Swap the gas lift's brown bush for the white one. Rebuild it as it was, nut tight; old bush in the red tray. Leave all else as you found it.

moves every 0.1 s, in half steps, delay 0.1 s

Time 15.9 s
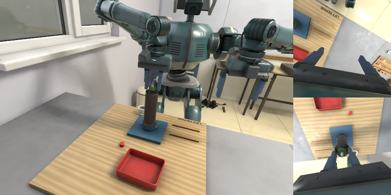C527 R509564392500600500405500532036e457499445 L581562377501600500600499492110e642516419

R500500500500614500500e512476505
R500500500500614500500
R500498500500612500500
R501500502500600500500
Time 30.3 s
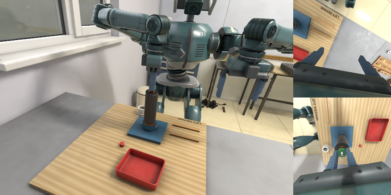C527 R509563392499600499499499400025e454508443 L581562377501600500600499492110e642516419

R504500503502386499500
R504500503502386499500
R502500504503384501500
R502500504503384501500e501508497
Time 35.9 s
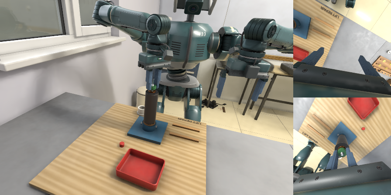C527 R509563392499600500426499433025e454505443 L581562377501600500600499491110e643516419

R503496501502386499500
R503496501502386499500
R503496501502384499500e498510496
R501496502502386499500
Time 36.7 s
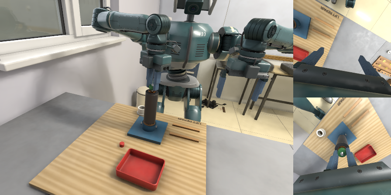C527 R509563392500600499574500432025e453511442 L581562377501600500600499491110e643516419

R501494502500386500500
R501494502500386500500
R501496502500388500500e501506497
R501500502503400501500
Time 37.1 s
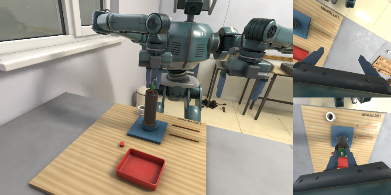C527 R509562392500600499600500509025e453513442 L581562377501600500600499491110e642516419

R501500502501420502500
R501500502500454500500
R501500502500482500500
hold
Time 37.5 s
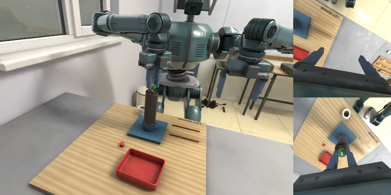C527 R509562392500600499579501561025e453515441 L581562377501600500600499491110e642516419

hold
R501488502
R501476502
R501464502
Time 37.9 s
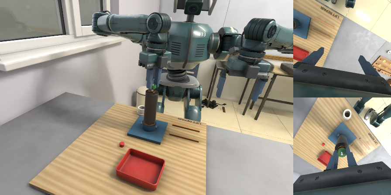C527 R509561392500600500578501563025e453514441 L581562377501600500600499491110e642516419

R500460500
R500460500
R497462499500502500500
R487470491500512500500
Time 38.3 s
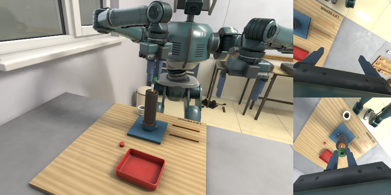C527 R509553392500600500578500563025e454511441 L581562377501600500600499491110e642516419

R471478483500522500500
R453492474500530500500
R442506469500536500500e488498511
R438518467500538500500
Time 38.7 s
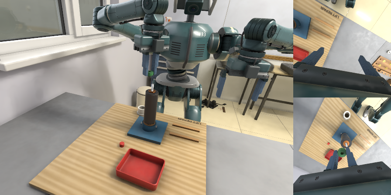C527 R504548389500600500586500552025e453510442 L581562377501600500600499491110e642516419

R440524466498538501500
R443534468498538501500
R446538469500538500500
R450544472500538500500
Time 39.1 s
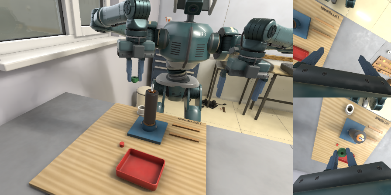C527 R490555381500600500597500522025e450513444 L581562377501600500600499491110e642516419

R453550474500538500500
R457554477498538501500
R460558478499538503500
R463560481501538502500
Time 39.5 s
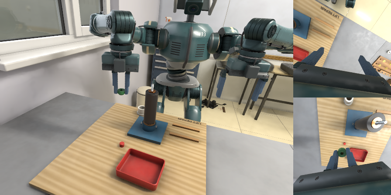C527 R481564376500600500600500498025e449517444 L581562377501600500600499491110e642516419

R469562482500538500500
R473566487498538501500
R477568489498540501500
R481570489498538501500
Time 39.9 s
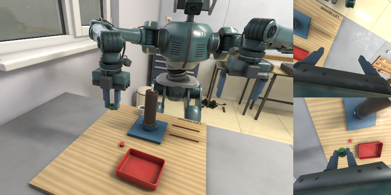C527 R474577372500600500595500470025e449522443 L581562377501600500600499491110e642516419

R487570491500538500500e505522493
R490572494500538500500
R491572496500538500500
R495570498498536501500
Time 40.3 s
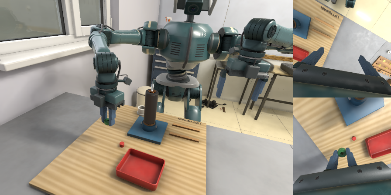C527 R471592370500600500583501444025e449528442 L581562377501600500600499491110e642516419

R497564499498532501500
R498556501500520500500
R500548500499510498500
R499534498
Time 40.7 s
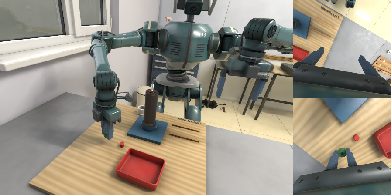C527 R470606370499600500569501427025e451534441 L581562377501600500600499491110e642516419

R500520500
R500508500
hold
hold
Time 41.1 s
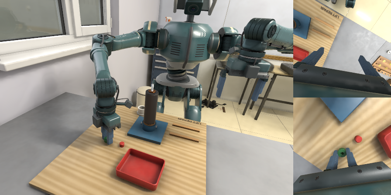C527 R470611370500600499567500426025e451537440 L581562377501600500600499491110e642516419

R500502500
R500500500500500500518
hold
hold
hold
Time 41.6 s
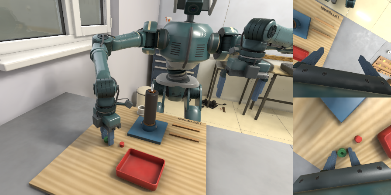C527 R470611370500600500567500426041e451537440 L581562377501600500600499491110e642516419

hold
hold
R500480500500500500531
R500460500500502500500
R500446500500512500500
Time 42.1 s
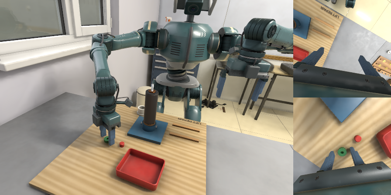C527 R470608370500600499567500426054e451536441 L581562377501600500600499491110e642516419

R503442501500524500500
R505434502500534500500
R509428504500538500500
R512426505500538500500
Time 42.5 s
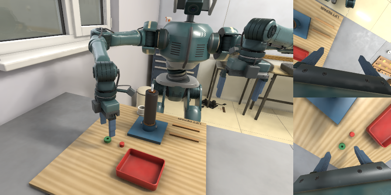C527 R471595370500600499552499415074e449530442 L581562377501600500600499491110e642516419

R515428508502538499500
R519430511502540499500
R522432513500540500500e500462504
R528432515501538502500
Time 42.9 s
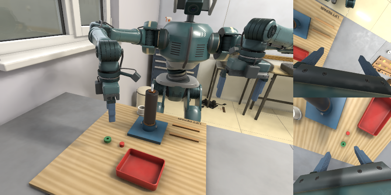C527 R474580372500600500526500403074e448524443 L581562377501600500600499491110e642516419

R533434517500538500500
R537440519500538500500
R540444522500540500500
R547448526500540500500
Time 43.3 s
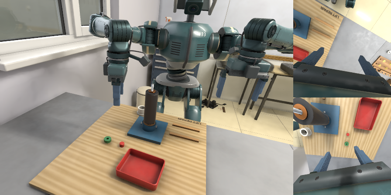C527 R481566376500600500498500400074e449516444 L581562377501600500600499491110e642516419

R549452526500538500500
R553458529502538499500
R557462532502540499500
R559470533500540500500
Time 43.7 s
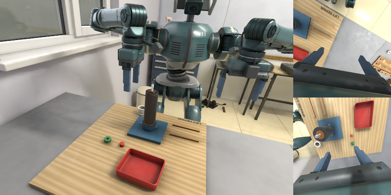C527 R494556383500600500466500406074e451510444 L581562377501600500600499491110e642516419

R562478533500538500500e513474500
R563490535500538500500
R559502533500538500500
R540520522500528500500
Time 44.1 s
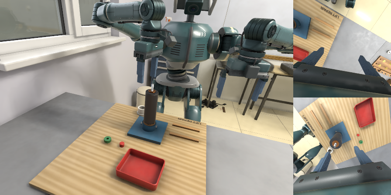C527 R505553390499600500444499417074e453506444 L581562377501600500600499491110e642516419

R522538511501516497500
R507560505502508499500
R501578502500504500489
R500578500
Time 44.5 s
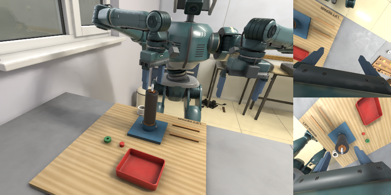C527 R509563392499600500435500424074e454508443 L581562377501600500600499491110e642516419

R500566500
R500544500500498500500
R498524501500496500460
R500510500499498498460
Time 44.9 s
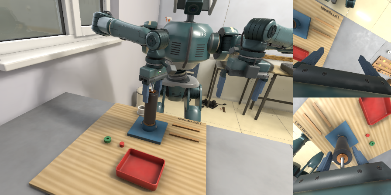C527 R509575392499600500435500424059e453514441 L581562377501600500600499491110e642516419

R500504500500502500460
R500502500500502500490
R500502500500500500490
R500502500500500500490
hold
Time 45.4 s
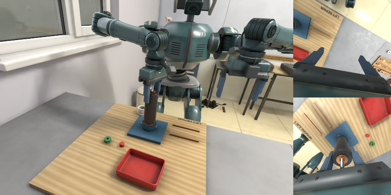C527 R509575392500600499435499424049e452515441 L581562377501600500600499491110e642516419

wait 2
R500486500
R500464500e504480503
R502434499e504466507
R502412499e506462508
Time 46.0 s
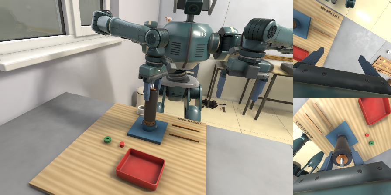C527 R509571392500600500435500424049e453513442 L581562377501600500600499491110e642516419

R500404500e509460509
R500406500
R502408499
R502410499
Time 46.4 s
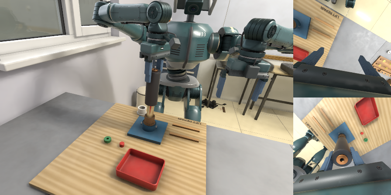C527 R509552392500600500435500424049e454505443 L581562377501600500600499491110e642516419

R500418500
R500428500
R500438500
R504446498
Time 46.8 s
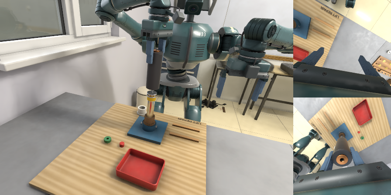C527 R509536392500600500435500424049e457499444 L581562377501600500600499491110e642516419

R515460486
R533476472
R550504457
R562530446e565506460
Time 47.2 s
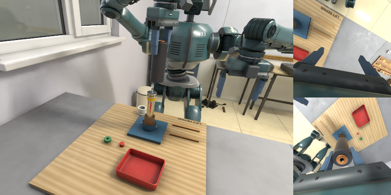C527 R515530387500600500435500424049e466496440 L581562377501600500600499491110e642516419

R562556446e562518459
R554568452e552528462
R544580459e540536468
R537588467e531538473
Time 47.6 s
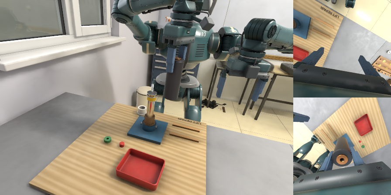C527 R526541377500600500435500424049e476499434 L581562377501600500600499491110e642516419

R529594474
R523596479
R516598487
R512600492
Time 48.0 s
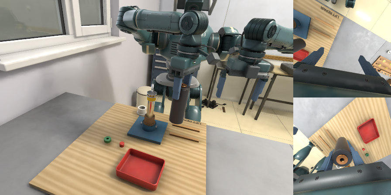C527 R532562372500600500435500424049e481508428 L581562377501600500600499491110e642516419

R507596496
R504588498
R502568499
R500548500
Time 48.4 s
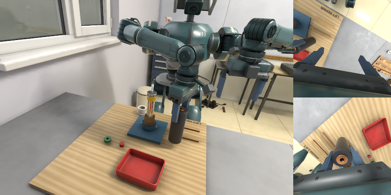C527 R534584371500600500435500424049e482520425 L581562377501600500600499491110e642516419

R500526500
R501514502
R501504502
hold
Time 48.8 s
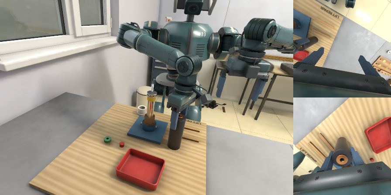C527 R534588370500600500435500424049e482522425 L581562377501600500600499491110e642516419

hold
R500500500
R500502500500500500516
hold
hold
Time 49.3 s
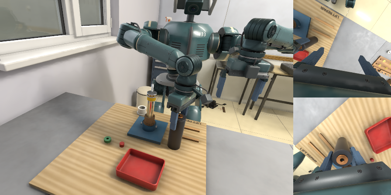C527 R534588370500600500435500424059e482522425 L581562377501600500600499491110e642516419

hold
hold
hold
R500480500
R500456500500500500497
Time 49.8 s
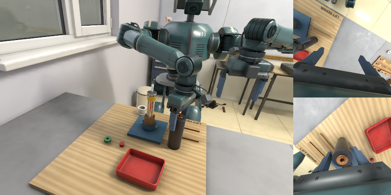C527 R534588371500600500435500424065e482522425 L581562377501600500600499491110e642516419

R498426501
R496408505
R487400514
R472406525e470444524
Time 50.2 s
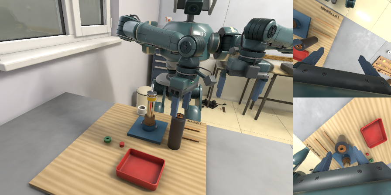C527 R533571371500600499435499424064e482516426 L581562377501600500600499491110e642516419

R453418540
R439432552
R430450561
R427468564
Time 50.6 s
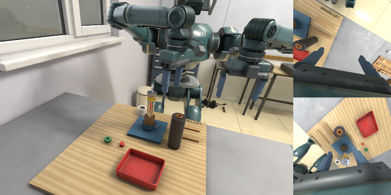C527 R522555380500600499435499424062e471506433 L581562377501600500600499491110e642516419

R435492558
R448510544
R471518526
R489516510
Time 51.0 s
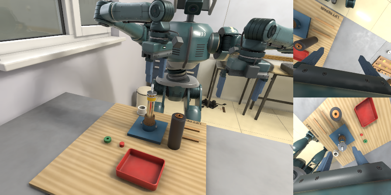C527 R510554391500600499435499424062e455505443 L581562377501600500600499491110e642516419

R499510503
R500504500502500499500
hold
hold
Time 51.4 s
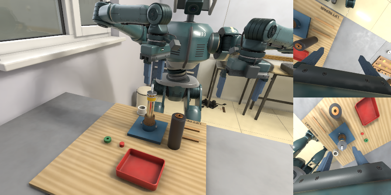C527 R509555392500600500435500424062e454506443 L581562377501600500600499491110e642516419

R500520500
R500544500500500500489
R500564500
R500566500
